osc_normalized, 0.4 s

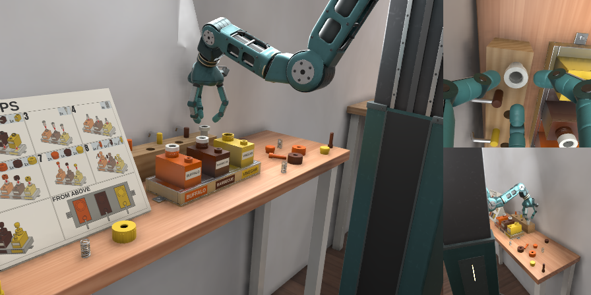R 215 -439 132, 0 1 -100, 17 98 1, 43, tips 0 -30 153, 26 15 153, -26 15 152. Base. Camera 826 513 397, -55 -78 -30, -82 57 4

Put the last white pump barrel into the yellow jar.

[-0.011, -0.014, -0.018, 0.001, 0.000, 0.009, 0.41, 0.000, 0.000, 0.000, 0.000, 0.000, 0.000, 0.000, 0.000, 0.000, 0.000, 0.000, 0.000]
